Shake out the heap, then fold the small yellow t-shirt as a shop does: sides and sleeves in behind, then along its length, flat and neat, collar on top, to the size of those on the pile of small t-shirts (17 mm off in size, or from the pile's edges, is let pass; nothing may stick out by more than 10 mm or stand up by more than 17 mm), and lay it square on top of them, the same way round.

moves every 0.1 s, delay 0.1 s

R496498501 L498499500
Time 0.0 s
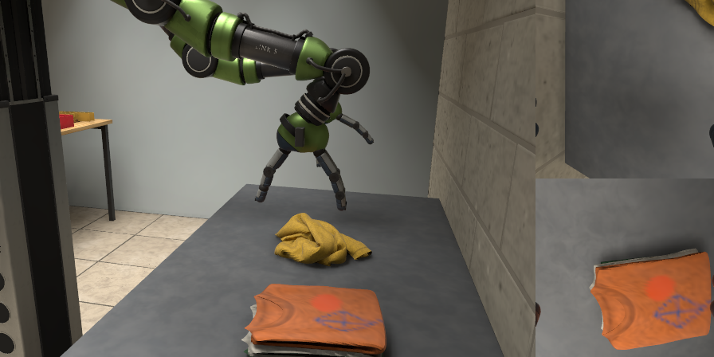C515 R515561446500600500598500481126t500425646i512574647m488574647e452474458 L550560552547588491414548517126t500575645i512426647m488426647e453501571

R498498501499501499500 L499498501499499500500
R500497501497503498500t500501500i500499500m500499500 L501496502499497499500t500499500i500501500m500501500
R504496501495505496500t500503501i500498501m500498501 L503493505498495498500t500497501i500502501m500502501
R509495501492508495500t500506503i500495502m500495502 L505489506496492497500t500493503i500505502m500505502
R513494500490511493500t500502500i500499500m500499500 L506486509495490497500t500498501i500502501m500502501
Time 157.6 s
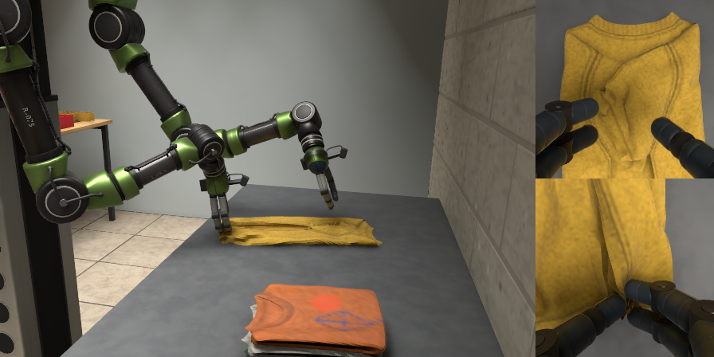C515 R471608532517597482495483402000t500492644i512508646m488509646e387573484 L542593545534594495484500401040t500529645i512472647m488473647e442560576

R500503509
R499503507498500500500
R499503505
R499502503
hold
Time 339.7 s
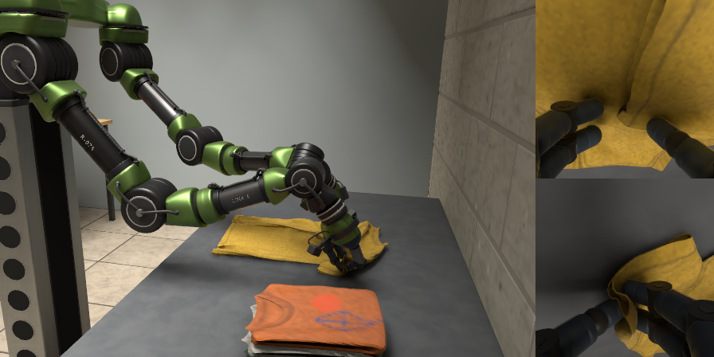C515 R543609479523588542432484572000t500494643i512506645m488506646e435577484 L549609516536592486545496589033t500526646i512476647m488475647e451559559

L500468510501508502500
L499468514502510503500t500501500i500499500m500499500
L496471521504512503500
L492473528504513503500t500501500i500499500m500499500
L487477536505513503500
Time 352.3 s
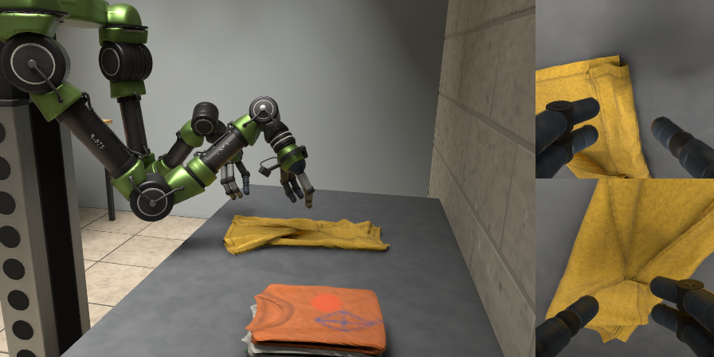C515 R520587527528594518453498588039t500471646i512528647m488527647e428581511 L479595567529593477544508589039t500529646i512473647m488473647e399597598

R458499471497497503500
R458500473498497503500
R458501475498497503500
R458502477499497503500
R458507480499497502500
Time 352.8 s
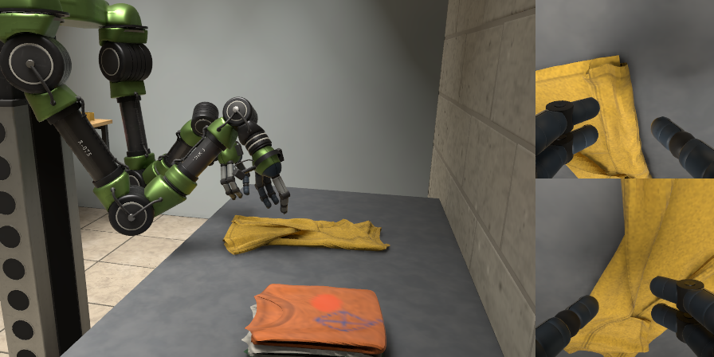C515 R503587516524596516449498586039t500471646i512528647m488527647e418588505 L479595567529593477544508589039t500529646i512473647m488473647e399597598

R458511482499497502500
R460515484
R463516486499498501500
R470515490
R477512493
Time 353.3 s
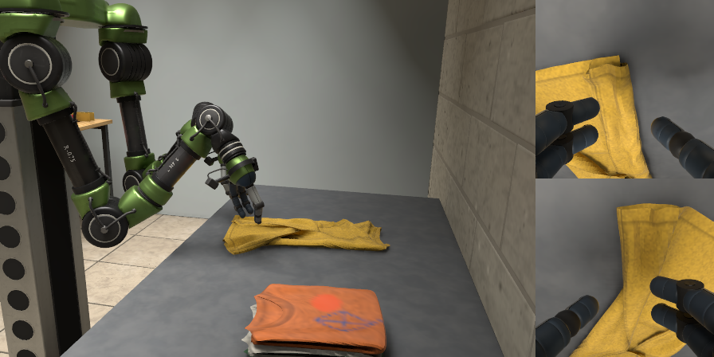C515 R488592509522596516446498584039t500471646i512528647m488527647e404594501 L479595567529593478544508589039t500529646i512473647m488473647e399597598

R486507496500499501500
hold
hold
R498500500
hold
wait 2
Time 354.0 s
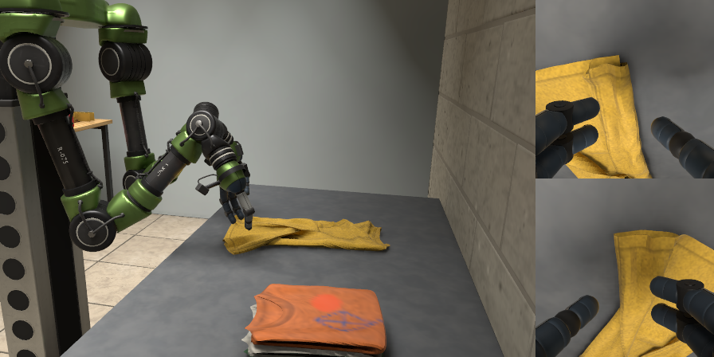C515 R484594508521596516446498584039t500471646i512528647m488527647e398596499 L479595567529593478544508589039t500529646i512473647m488473647e399597598

hold
R499500501
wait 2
R499500500 L499500500
hold
R499500500e495494499 Le496494502
Re492490498 L499500500e493489504
R499500500e488485497 Le490484506
Re486482497 L499501500e487480508
